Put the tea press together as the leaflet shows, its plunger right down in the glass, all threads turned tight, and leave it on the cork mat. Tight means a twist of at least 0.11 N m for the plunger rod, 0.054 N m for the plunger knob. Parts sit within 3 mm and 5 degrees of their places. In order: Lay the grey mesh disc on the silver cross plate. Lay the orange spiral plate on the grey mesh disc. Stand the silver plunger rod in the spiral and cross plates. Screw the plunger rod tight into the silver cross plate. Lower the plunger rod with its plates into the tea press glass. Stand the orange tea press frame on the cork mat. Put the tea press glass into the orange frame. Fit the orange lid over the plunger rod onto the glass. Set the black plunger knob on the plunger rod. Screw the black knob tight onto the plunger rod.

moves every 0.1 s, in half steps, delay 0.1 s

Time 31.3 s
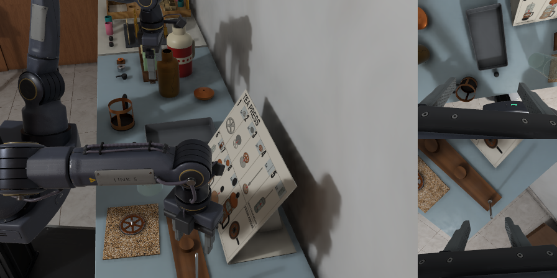C539 R494681380499600500589501455061e416629382 L459659529500600500495500400110e383594549

hold
R498498501500502500497
hold
R499498502500500500497
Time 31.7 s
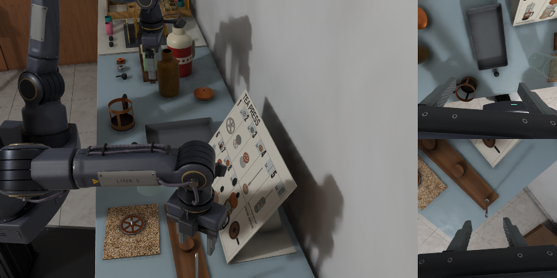C539 R495681379500600500590500456055e417629383 L459658529500600500495500400110e383594549

hold
R496498501499500498497
R498498501499500498470
R496514501500500500500
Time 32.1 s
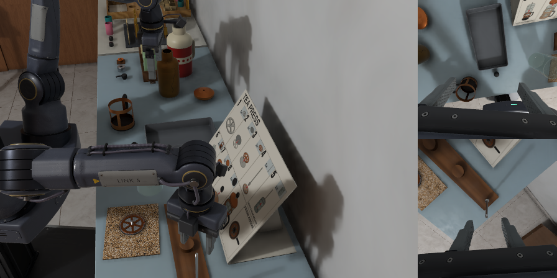C539 R496681379500600500590500456049e417629383 L459659529500600500495500400110e383594549

R495536506
R495552504e499516482
R497556503e500520481
R498558501
